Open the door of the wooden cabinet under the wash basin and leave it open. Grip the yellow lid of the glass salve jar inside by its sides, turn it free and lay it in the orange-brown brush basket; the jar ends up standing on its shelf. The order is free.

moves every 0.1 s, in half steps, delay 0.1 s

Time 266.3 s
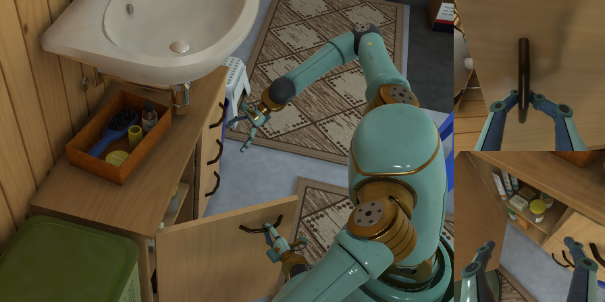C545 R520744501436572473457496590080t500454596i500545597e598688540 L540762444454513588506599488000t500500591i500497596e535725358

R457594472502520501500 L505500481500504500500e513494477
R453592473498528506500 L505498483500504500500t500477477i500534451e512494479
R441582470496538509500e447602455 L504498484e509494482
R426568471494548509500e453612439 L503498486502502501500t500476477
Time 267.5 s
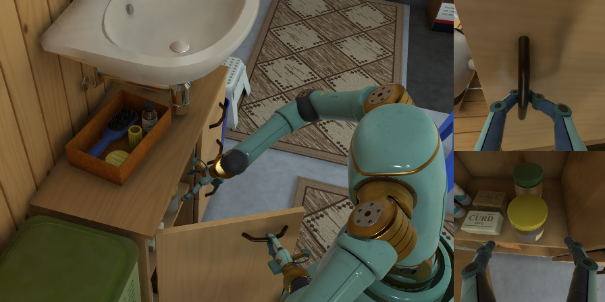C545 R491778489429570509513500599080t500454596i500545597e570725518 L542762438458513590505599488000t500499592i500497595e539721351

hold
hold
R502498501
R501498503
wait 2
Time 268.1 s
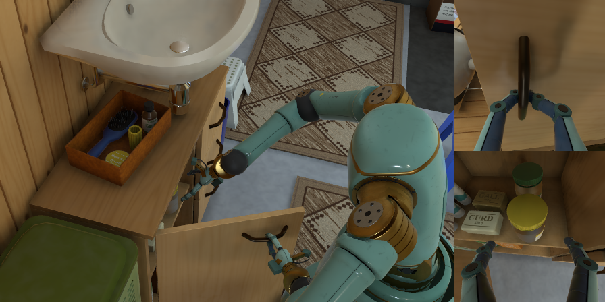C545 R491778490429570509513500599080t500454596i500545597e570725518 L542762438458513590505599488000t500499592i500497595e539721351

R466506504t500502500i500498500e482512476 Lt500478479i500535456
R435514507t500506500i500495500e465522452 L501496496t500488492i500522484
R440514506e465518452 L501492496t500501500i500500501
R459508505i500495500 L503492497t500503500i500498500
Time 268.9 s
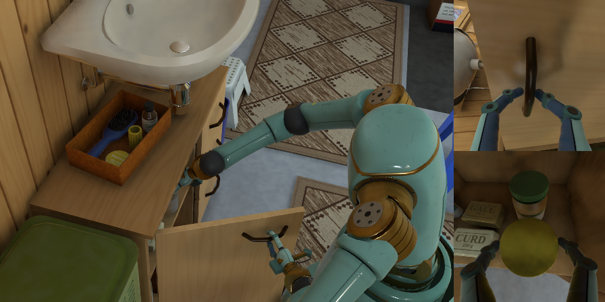C545 R477782491429570509513500599064t500461597i500536597e562728508 L542760436458513590505599488022t500516595i500484597e539720349

Ri500495500 L511492477t500526500e522490472
Ri500495500 L511492472499500502500i500484499e520486471
Rt500507500i500493500 L511490472497502507500
Rt500517500i500479498 L510490474494504515500
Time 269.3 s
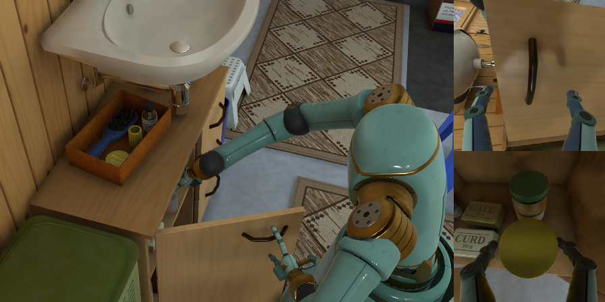C545 R477782491429570509513500599065t500458597i500533597e562728508 L544759431458513590504599488083t500550596i500452597e543718344

Rt500528498i500466491 L503488482493506523500
R502496501t500531495i500459484 L495482490490506531500
R507488498t500529495 L489478496489506534500
R516480498t500532493i500457481 L484476498488506536500
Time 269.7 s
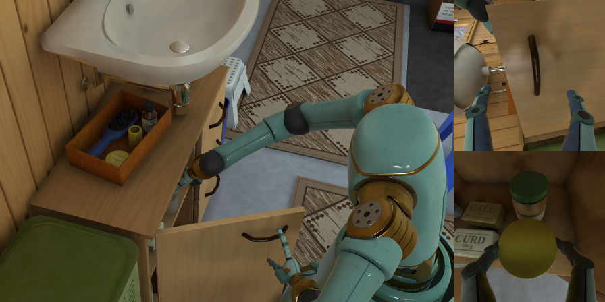C545 R477782491429570509513500599056t500464597i500531597e562728508 L544756428460511591485597481083t500550596i500451597e546714340

R536482495 L481472499488506536500
R559484493t500531493 L478470500489506534500
R577476485500492500500i500458482e558510538 L477472504491506535500
R585462475500484500500 L476472506491506535500
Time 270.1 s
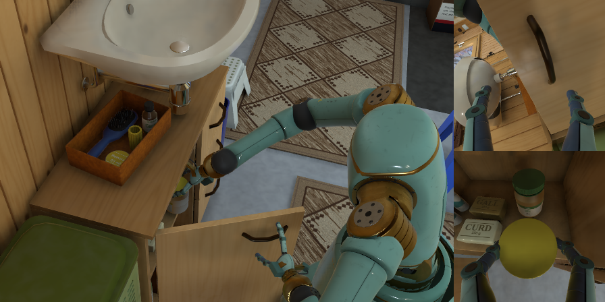C545 R486778490429570509512500599055t500465596i500531597e568729513 L540750427461509592459587474083t500550596i500451597e546710338

R574442465500480500500 L476472506489504534500
R557426454500476500500 L474472507489504534500
R542416448498474499500 L475472509490504537500
R533410449498474499500e492466520 L475472509490504537500
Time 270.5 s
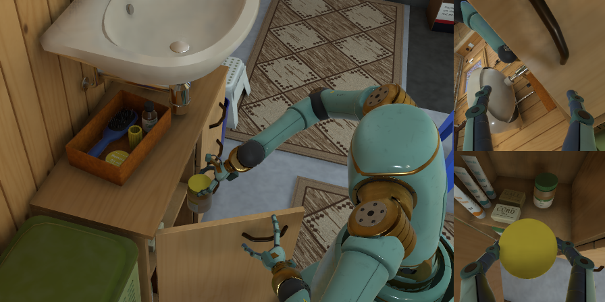C545 R501765481429570497496500600055t500465596i500531597e579726522 L534744429463506593436571470083t500550596i500451597e546706337

R527408448500474500500e483464517 L476470508491504535500
R525410447500474500500e477466510 L477470508491504535500
R524410445500474500500e471468504 L479470511489504534500
R524412445500474500500e466470499 L479468511489502534500
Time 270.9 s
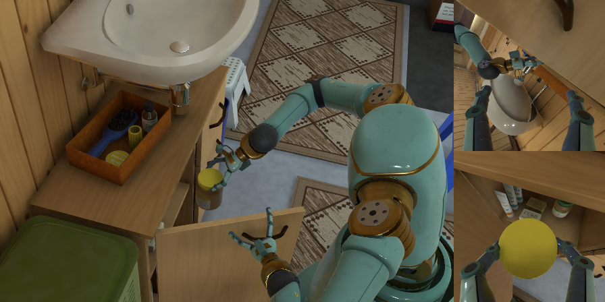C545 R507746469431570483476500597055t500465596i500531597e576719526 L528738431465503593419549468083t500550596i500451597e545704337

R527414442500476500500e462472494 L479468509491502535500
R530414441500478500500e456472487 L482470508490504537500
R532416440499480502500e450472480 L484474509490504537500
R532422440500482500500e446470474 L486478509491504533500
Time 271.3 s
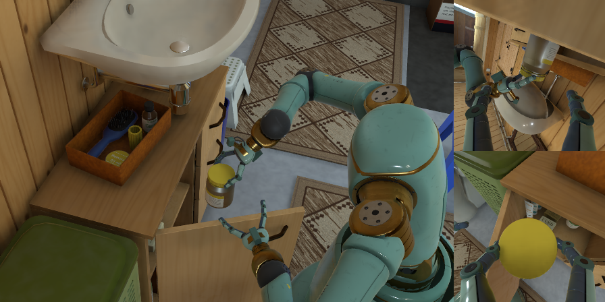C545 R513727456435570471459500591055t500465596i500531597e568713524 L524731433466501594408522467083t500550596i500451597e544701337

R528434451500486500500 L491484507494502528500
R520452465500490500500 L496490505494502521500
R513468477498494499500 L500494504495502513500
R510478485498496499500 L500498504497500507500
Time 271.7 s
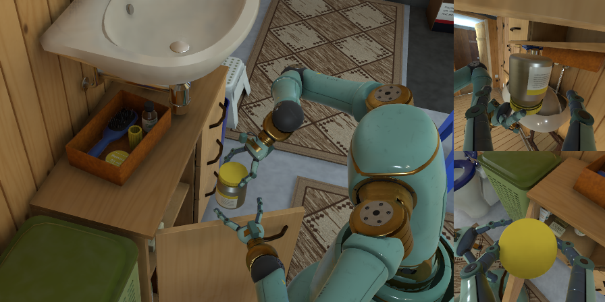C545 R518715446438570465451500587055t500465596i500531597e558707519 L522728434468500595405503468083t500550596i500451597e543701337

R507488492 L501498503499500504500
hold
hold
hold
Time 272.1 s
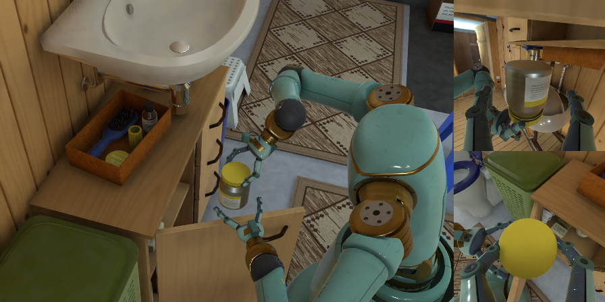C545 R519713445439570464450500586055t500465596i500531597e556706518 L522728435468500595405500468083t500550596i500451597e542701337

hold
hold
L503500503
hold
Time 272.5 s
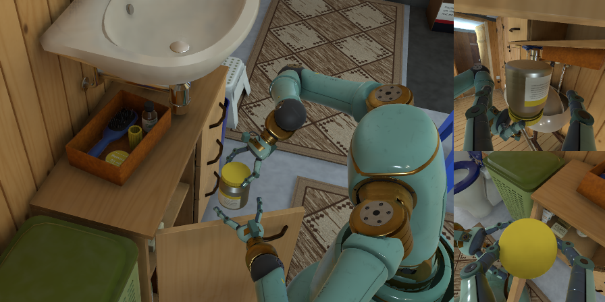C545 R519713445439570464450500586055t500465596i500531597e556706518 L522728435468500595405500468083t500550596i500451597e542701338

hold
hold
Rt500541486i500449467 L491498533t500495500i500505500e465506529
Rt500543483i500448462 L482498562
L483498560499500502500t500495500
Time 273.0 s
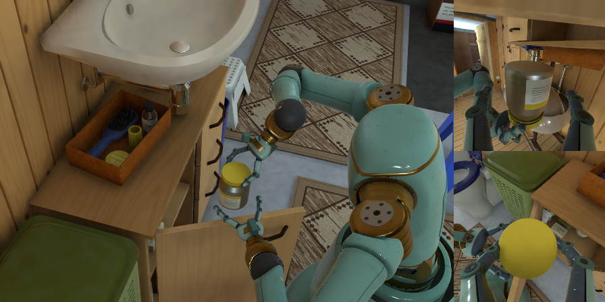C545 R519713445439570464450500586055t500465596i500531597e556706518 L521728438468500595405500468083t500549596i500452597e539702340

Rt500543483i500448461 L490496543t500496500i500503499
L494498526t500496500i500504500
L497498514i500504500
L500498506t500497500i500505500
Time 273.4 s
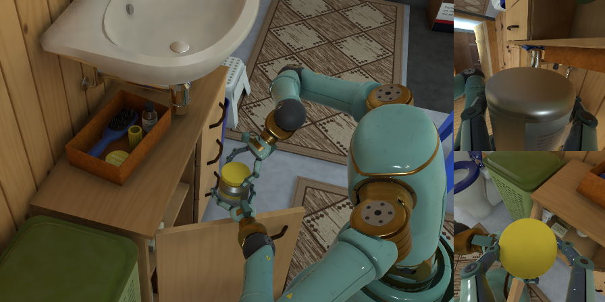C545 R519713445439570464450500586055t500465596i500531597e556706518 L518729448468500595405500468072t500542597i500458597e531704349

hold
Lt500497500i500504500
Lt500502500i500504500
Li500505500
hold
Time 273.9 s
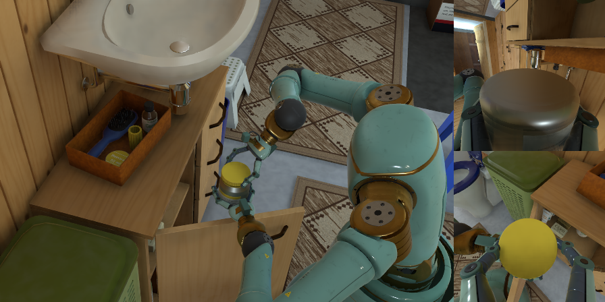C545 R519713445439570464450500586055t500465596i500531597e556706518 L517728448468500595405500468064t500539597i500463597e531704349

Li500505500
R502496501503500499500 Li500505500
R500496500509500488500 Li500505500
R501496498513500477500 Li500505500
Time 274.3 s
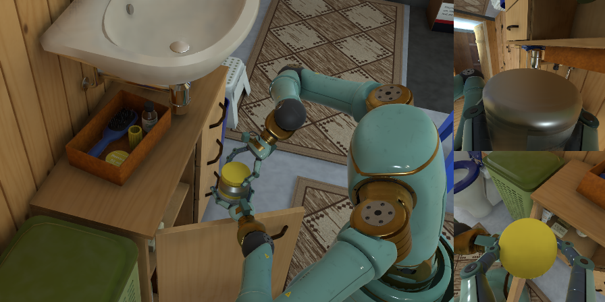C545 R519713445439571464450500586055t500465596i500531597e556705518 L517729448468500595405500468062t500542597i500468597e531704349

R499494497519500467500 Lt500488501i500513499
R499494497526500456500 Lt500469497i500536488
R499494497528500451500e461456461 Lt500456487i500549469
R499494497527500453500e467440463 Lt500458485i500550461
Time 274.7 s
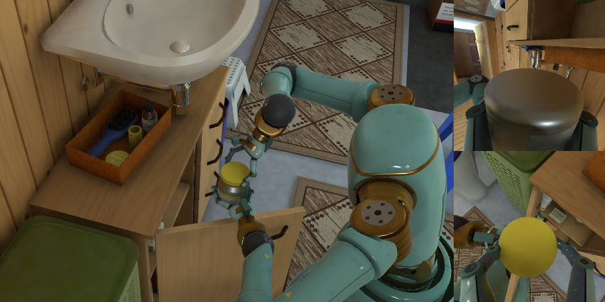C545 R518713445459588476450500586055t500465596i500531597e549699511 L517729448468500595405500468053t500535597i500471597e531704349

R498494499526500455500e475432466 Lt500463486i500550460
R498494499524500460500e479440466 Lt500465487i500549465
R498496499518500471500e485460473
R497496501511502483500
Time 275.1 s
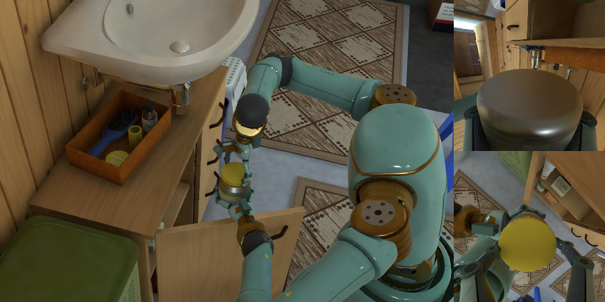C545 R518713444491599495449500586055t500465596i500531597e543686504 L517728448468500595405500468047t500530596i500472595e531704349

R499496502506502491500e495490490
hold
hold
R502498501501482503500e502486501
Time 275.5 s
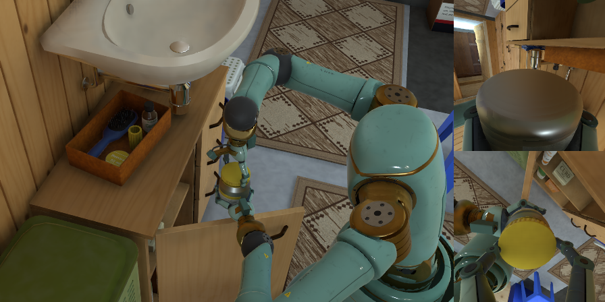C545 R518713444500600500450500586055t500465596i500531597e542683501 L517728448468500595405500468047t500530596i500472595e531704349

R502498501501462503500e504478501
R502496501500444500500
R500496500500428500500
R501496498499410502500
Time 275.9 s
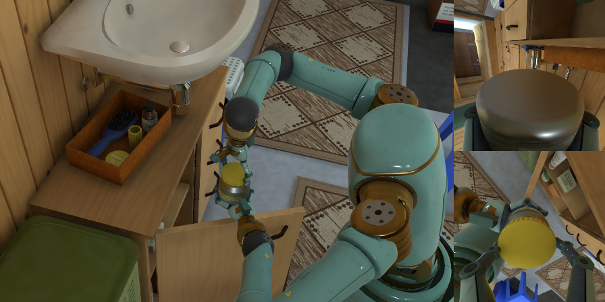C545 R518713444500600500431500572055t500465596i500531597e542680501 L517728448467500594406500467047t500531595i500473595e531704349

R503496497499396502500
R503496497500390500500
R503496497500392500500e499496497 L504498501
R504496500500392500500e503480503
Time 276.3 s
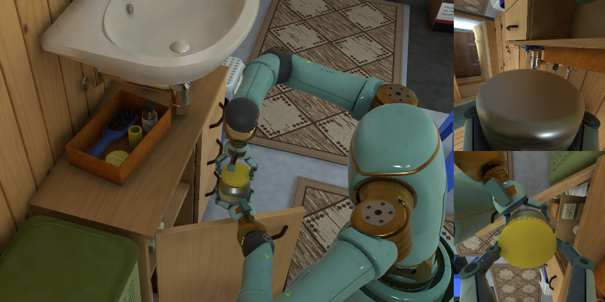C545 R518713444500600500400500508055t500465596i500531597e541682501 L517728448468500595405500468047t500531595i500473595e531704349

R504494500500392500500
R504494500500394500500
R506496500500394500500
R506496500501392498500e500502500
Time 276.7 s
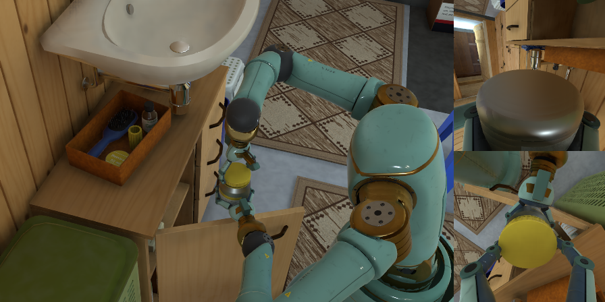C545 R519713443499600500425500433055t500465596i500531597e542680501 L517728448468500595405500468047t500531595i500473595e531704349

R506496502503392499500
R506496502502394501500
R505496504501394498500e503488503
R505494504501394498500 L502498501500500500500
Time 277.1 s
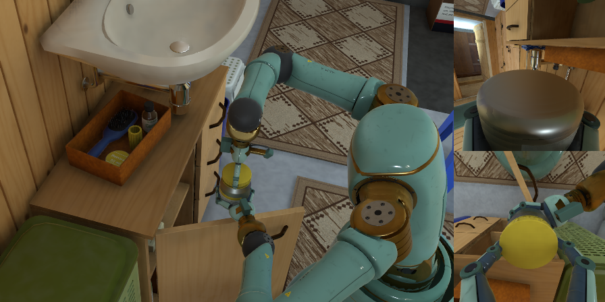C545 R520713443499600500497500400055t500466596i500532597e542681501 L518728448468500595405500468047t500530595i500473595e531704349

R505494504502394501500
R502496505502392501500e499508502
R502496505502392501500
R502494505500394500500
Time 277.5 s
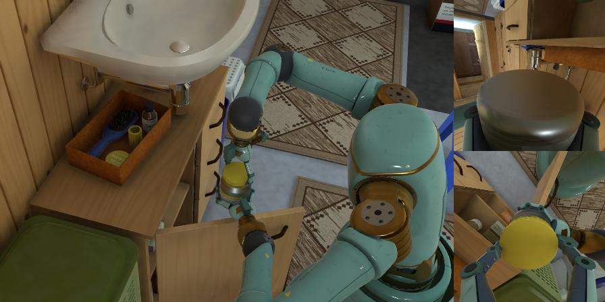C545 R520712444500600500577500436055t500466596i500532596e542681502 L518728449468500595405499468047t500530595i500472595e531705349

R502494505500394500500e503490503
R500496504502394501500e505478504
R500496504501394503500
R500494504499394502500
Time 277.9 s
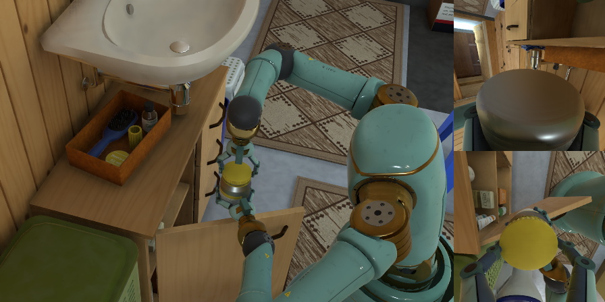C545 R520712445500600501600500500055t500466596i500532597e542679502 L518728448468500595405499468047t500530595i500472595e531704349

R499494504500392500500
R499492502500392500500e498504499
R499492502500402500500
R502492501500438500500
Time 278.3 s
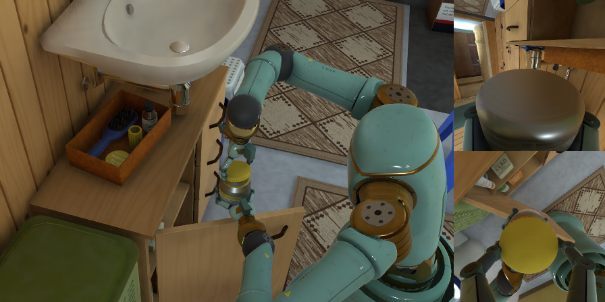C545 R519711445499600500569500573055t500466596i500532597e542680502 L518729448468500595405500468047t500530595i500473595e531705349

R502492501 L502496501
hold
hold
hold
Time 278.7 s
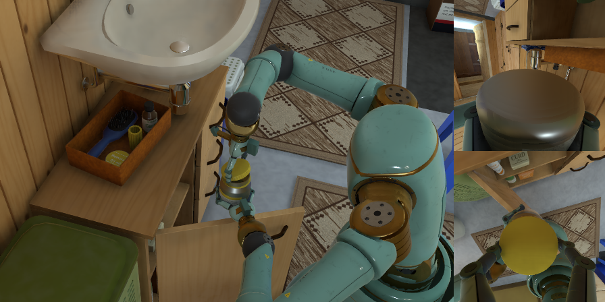C545 R519710445499600500547500589055t500466596i500532597e542680502 L518729448468500595405500468047t500530595i500473595e531705349

R501490503500502500500t500537489i500451471
R499482504499508502500t500533492i500454477
R497480503494526509500t500530494i500457481
R496484505490546515500t500527495i500460484
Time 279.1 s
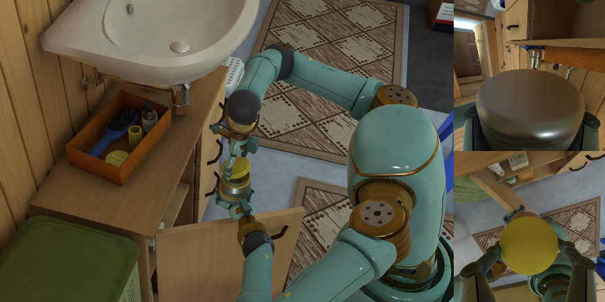C545 R518709445499600500549500587055t500466596i500532596e542679502 L518729448468500595405500468047t500530595i500473595e531705349

R493486508482566519500t500525496i500462486
R486486508477582521500t500524497i500463488e517496528
R479488509472588521500t500523497i500464488e516500526
R474490511469590518500i500465489e515504523
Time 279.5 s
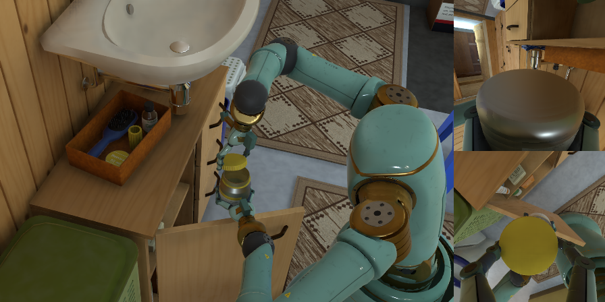C545 R515705447481598491586521547056t500465596i500532596e546678508 L518728448468500595405500468047t500530595i500473595e531705349

R470494512464590514500t500523498i500466490
R468496511461590513500t500522498
R465500512457590511500i500467490
R461500513453590510500
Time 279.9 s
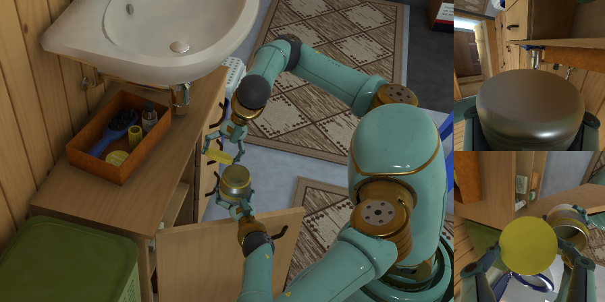C545 R509704449464592485593534484056t500465596i500532596e548680511 L518729448468500595405500468047t500530595i500473595e531704349

R459502512450588506500
R457504511447588505500
R457506511443586503500
R454508512439584502500
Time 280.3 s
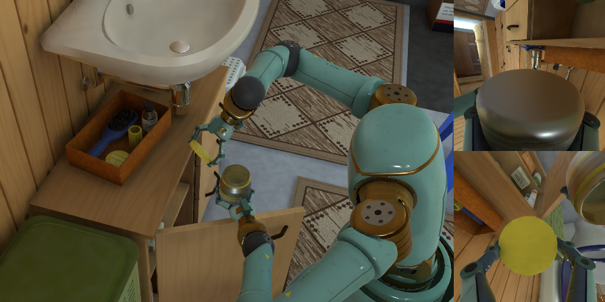C545 R499705451448583481558519420056t500465596i500531596e549686513 L518729448468500595405500468047t500530595i500473595e531704349

R454510512435584500500
R454512512434584498500
R453512511432580497500
R452512513430580498500e496540483
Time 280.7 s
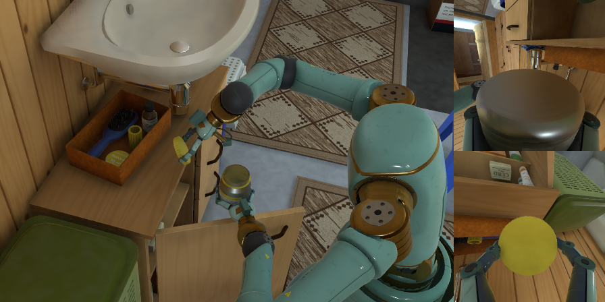C545 R488707454435574481498474403056t500465596i500531596e548695512 L518729448468500595405500468047t500530595i500473595e531704349

R453512516428578498500
R452512518426576497500
R451512520422576495500
R451512522422576495500
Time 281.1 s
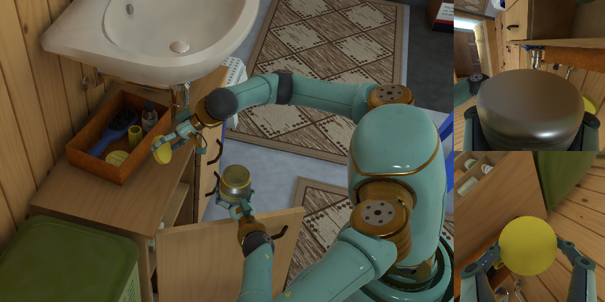C545 R477710457427566484450432447056t500465596i500531596e548705507 L518729448468500595405500468047t500530595i500473595e531705349

R450512523420574495500
R450514528420574495500
R449512532418572496500
R448512533418572496500e488514459
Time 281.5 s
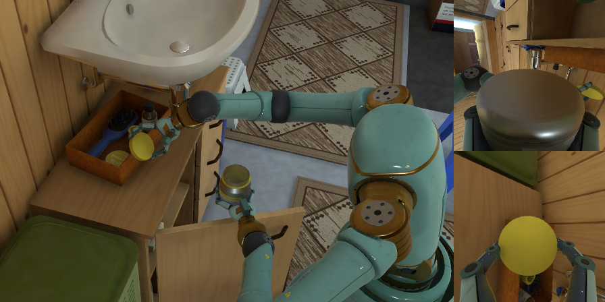C545 R465713462422562489438426527056t500465596i500531596e546713499 L518729448468500595405500468047t500530595i500473595e531705349

R446512535419572494500
R447512537420570495500
R455514534431558496500
R466512527446546496500
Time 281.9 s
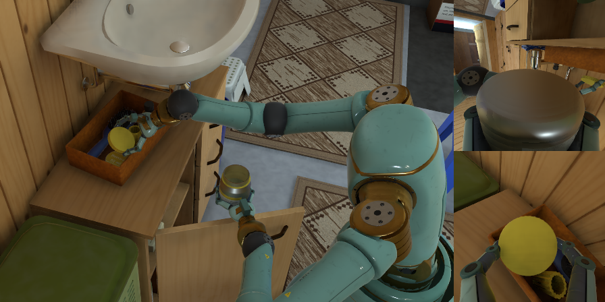C545 R451717471420560495473473592056t500465596i500531596e542714488 L518729448468500595405500468047t500530595i500473595e531705349

R477508519462534498500
R485506511477522499500
R493502506487510499500
hold
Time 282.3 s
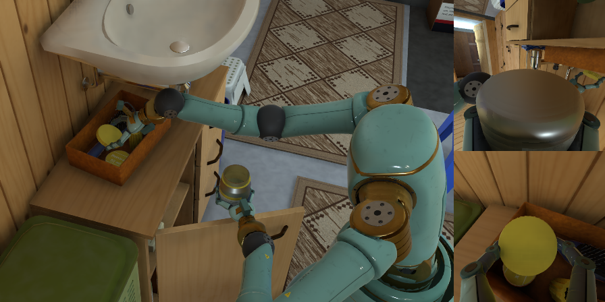C545 R446719475420560497494497600056t500465596i500531596e541712484 L518729448468500595405500468047t500530595i500473595e531705349

hold
R504506501502502494500
R504516501503504488500
R504522500502504484500
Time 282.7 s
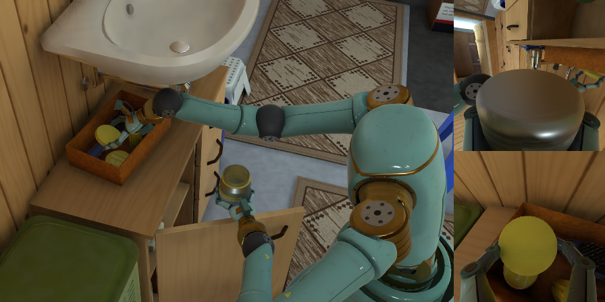C545 R446720475422562497496499600056t500465596i500531596e540711484 L518729448468500595405500468047t500530595i500473595e531705349

R504528500502504479500
R504530500502506477500
R504528500502506479500
R504522500502504484500
